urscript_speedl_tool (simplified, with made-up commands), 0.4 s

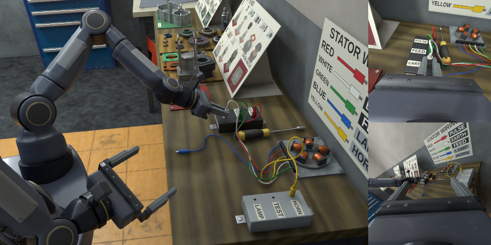R -89 487 505, 68 7 73, 65 40 -64, 110. L 112 657 968, 85 51 14, 16 0 -99, 12. Camera 737, -2 58 81, 100 4 0

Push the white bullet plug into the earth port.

right: speedl(in_tool([0.000, 0.000, 0.000, 0.00, 0.00, 0.00]), a=5)
right: rq_move(0)
left: speedl(in_tool([-0.036, 0.001, 0.018, 0.01, -0.04, -0.02]), a=5)
left: rq_move(254)
